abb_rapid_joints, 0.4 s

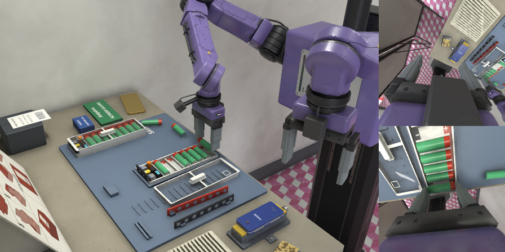R joints 131 48 46 125 85 79 43, 407 -180 856, 0 0 -100, -4 -100 0, 65. L joints 145 38 47 85 -14 -112 84, 522 256 1067, 0 0 -100, 27 -96 0, 94. Torso joints 647. Base. Camera 1071 599 1505, -52 -68 -51, -79 61 0
T_ROB_R: MoveAbsJ [131.3,47.7,46.4,124.9,84.7,79.4,42.8], vmax, fine, tool0;
T_ROB_R: g_MoveTo 64.8;
T_ROB_L: MoveAbsJ [144.8,38.4,46.8,85.2,-13.5,-112.0,83.5], vmax, fine, tool0;
T_ROB_L: g_MoveTo 94.0;
Set_torso [647.0];
Set_base [0.0,0.0,0.0];

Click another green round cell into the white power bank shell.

T_ROB_R: MoveAbsJ [129.7,47.3,45.8,125.0,83.5,77.6,44.0], vmax, fine, tool0;
T_ROB_R: g_MoveTo 54.8;
